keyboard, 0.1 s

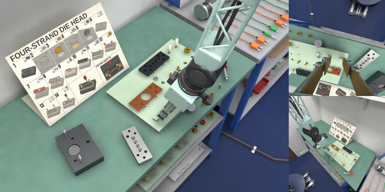R 87 947 671, -23 94 26, -61 7 -79, 52. Camera 1041, 0 79 61, 100 0 0

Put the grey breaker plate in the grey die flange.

> d22 f1 w7 e1 j1
